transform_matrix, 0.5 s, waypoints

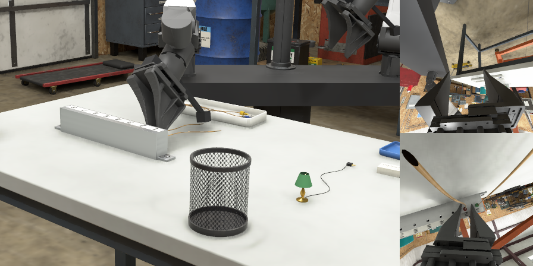R 694 -415 28, 74 -42 -52, 64 66 38, 20. L 269 68 109, 4 -62 -78, 97 21 -13, 75. Camera 1857 -494 389, -95 13 -30, 13 99 3
right matrix: -0.190 0.645 0.740 0.694 0.617 0.665 -0.421 -0.415 -0.764 0.377 -0.524 0.028; gripper: 0.020
left matrix: -0.244 0.969 0.036 0.269 0.752 0.212 -0.624 0.068 -0.612 -0.125 -0.781 0.109; gripper: 0.075

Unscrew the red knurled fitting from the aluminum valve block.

right matrix: 0.042 0.441 0.897 0.696 0.851 0.455 -0.263 -0.416 -0.524 0.774 -0.356 0.028
left matrix: -0.244 0.969 0.036 0.270 0.753 0.213 -0.623 0.068 -0.612 -0.125 -0.781 0.109
